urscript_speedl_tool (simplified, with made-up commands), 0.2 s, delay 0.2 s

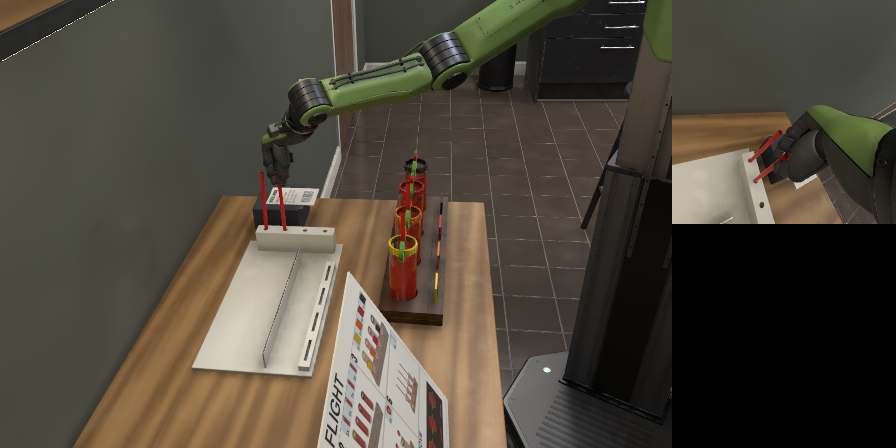R -157 615 1129, -5 100 -3, -59 0 80, 1, tips 15 36 124, 24 53 125, 7 52 125, -10 40 65. Base. Camera 1644, -3 55 84, 100 6 0

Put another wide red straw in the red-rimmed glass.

speedl(in_tool([0.008, -0.002, -0.130, -0.01, 0.01, 0.17]), a=5)
rq_move(254)
set_thumb([0.000, 0.000, 0.000])
set_index([0.000, 0.000, 0.000])
set_middle([0.000, 0.000, 0.000])
set_ring([0.000, 0.000, 0.000])
set_base([0.000, 0.000, 0.00])
